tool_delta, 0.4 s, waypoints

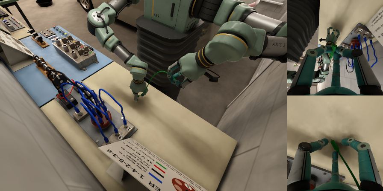R -24 680 509, -4 100 7, 73 7 -68, 40, tips 0 -29 147, 24 14 146, -24 14 146. L 125 385 375, -38 87 32, 11 39 -91, 5, tips 0 9 144, 12 -10 145, -7 1 142. Base. Camera 1535, 1 80 60, 100 -2 0

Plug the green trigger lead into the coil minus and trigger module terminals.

R500502502500500500502t500501500i500500501m500499500 L499499500500500500505t500483489i476519481m521507484 B500500500
